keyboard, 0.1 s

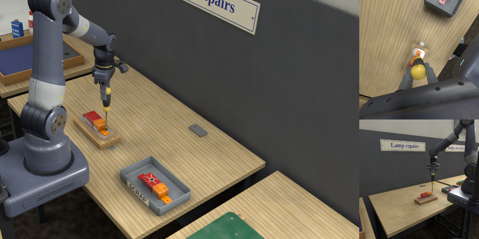R -215 900 1421, 0 100 0, -17 0 -99, 31. Base. Camera 1136, 4 57 82, 100 -8 0

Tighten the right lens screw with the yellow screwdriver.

> x9
